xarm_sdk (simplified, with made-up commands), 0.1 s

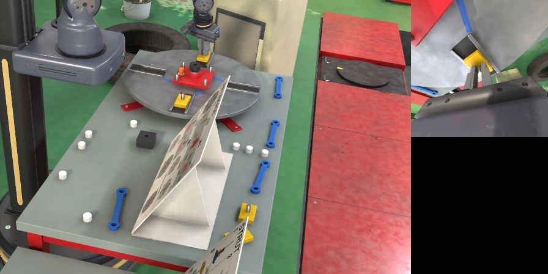R 420 304 84, 7 22 -97, -94 35 1, 11. Base. Camera 710 -1619 1011, -11 82 -56, 98 19 9
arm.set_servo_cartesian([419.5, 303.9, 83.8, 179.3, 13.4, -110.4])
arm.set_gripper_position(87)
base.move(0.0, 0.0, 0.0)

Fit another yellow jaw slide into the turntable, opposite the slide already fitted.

arm.set_servo_cartesian([419.0, 304.6, 81.5, 179.3, 13.4, -110.4])
arm.set_gripper_position(2)
